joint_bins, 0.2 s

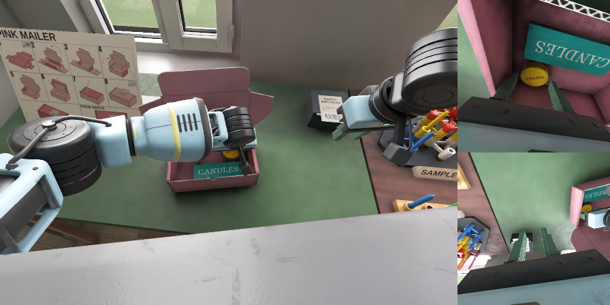R joints 97 68 -76 134 72 -88 66, 414 -284 231, 27 -1 -96, 2 100 0, 30. L joints 91 1 -99 74 50 -72 83, 530 -55 40, 37 0 -93, 0 100 0, 64. Torso joints 446. Base. Head -6 58. Camera 160 -7 605, 53 -6 -85, -10 -99 0

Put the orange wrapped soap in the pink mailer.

128 128 128 128 128 128 128 69 142 135 135 151 138 112 133 241 128 128 128 128 128 128
